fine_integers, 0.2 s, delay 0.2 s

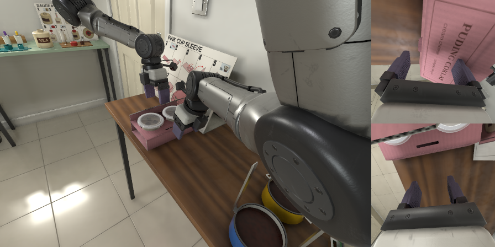R 278 -79 96, 1 27 -96, 100 -2 0, 58. L 283 100 129, -1 -23 -97, -2 -97 23, 93. Base. Camera -22 -398 441, 55 59 -59, 77 -63 8
27848,-7938,9632,-20947,-20513,-2930,5841,28312,10019,12866,29136,-280,-59,9336,0,0,0

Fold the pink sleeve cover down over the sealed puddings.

27814,-7885,9644,-20959,-20497,-2910,491,28251,7474,8341,29138,-406,-86,9365,1,5,0
